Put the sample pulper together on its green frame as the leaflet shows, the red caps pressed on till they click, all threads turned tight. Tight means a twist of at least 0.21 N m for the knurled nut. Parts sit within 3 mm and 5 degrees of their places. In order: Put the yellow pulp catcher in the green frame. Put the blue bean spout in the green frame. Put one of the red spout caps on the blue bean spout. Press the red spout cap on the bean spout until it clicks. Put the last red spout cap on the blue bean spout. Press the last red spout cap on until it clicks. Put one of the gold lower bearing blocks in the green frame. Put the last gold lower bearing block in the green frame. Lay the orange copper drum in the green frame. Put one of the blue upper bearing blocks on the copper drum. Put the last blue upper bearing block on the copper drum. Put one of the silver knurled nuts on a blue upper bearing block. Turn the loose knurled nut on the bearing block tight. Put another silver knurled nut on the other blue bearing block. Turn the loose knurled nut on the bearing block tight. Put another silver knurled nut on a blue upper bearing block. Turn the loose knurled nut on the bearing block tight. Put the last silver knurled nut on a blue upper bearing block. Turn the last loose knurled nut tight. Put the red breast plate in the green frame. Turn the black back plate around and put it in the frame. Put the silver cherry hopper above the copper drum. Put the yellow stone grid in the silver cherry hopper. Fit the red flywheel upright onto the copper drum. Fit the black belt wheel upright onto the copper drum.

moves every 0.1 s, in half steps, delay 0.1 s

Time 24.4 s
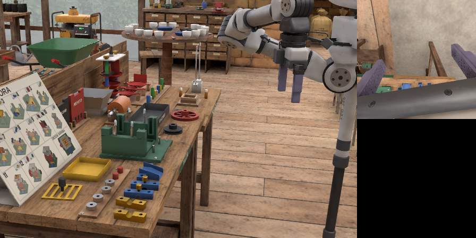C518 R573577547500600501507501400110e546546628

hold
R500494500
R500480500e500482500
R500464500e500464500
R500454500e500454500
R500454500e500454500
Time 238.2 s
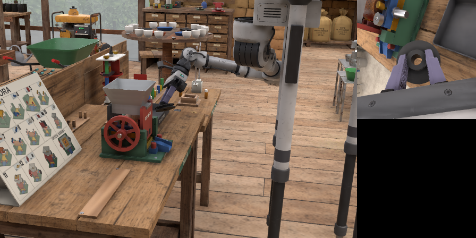C518 R486621680457565437477559577030e601596716

R475496502462548467500
R473498501462548467500
R473498501462546467500
R473498501461546465500e493498504
R473500501458544465500
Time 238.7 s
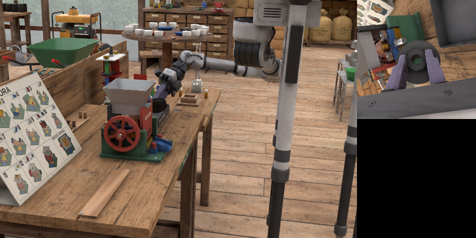C518 R479621680449558437525581553030e599595717

R473502498458542465500
R473504495458542465500
R473508492457542467500
R473512490455538468500
R476520484464530474500
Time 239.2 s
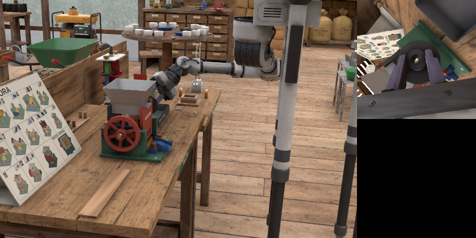C518 R472623678442550436563577502030e596594719

R482526478473522481500
R488518476485512490500
R493508476
R499502484
hold
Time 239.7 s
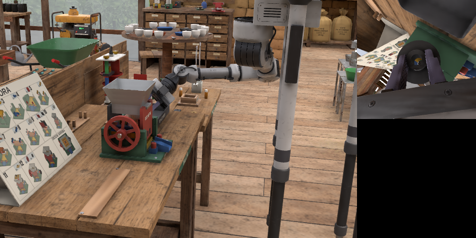C518 R469628673439547436570570486030e594595719

hold
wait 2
R500500492
R500500483
R498500480
R496498479e490504501
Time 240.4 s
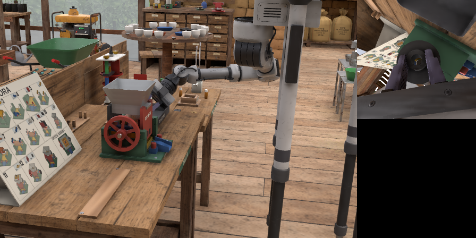C518 R468628670439547436570571486030e593594720

R495498469e489504503
R495498460
R494498462
R495498472497498500500
R499498484
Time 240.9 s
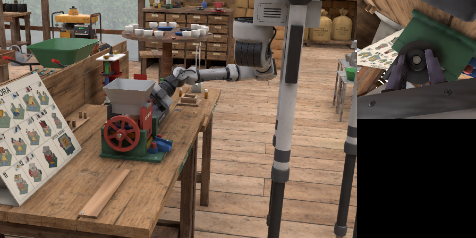C518 R467628661440547436570570486030e589593722

hold
R500498497500500500500
hold
hold
R500500497500500500513
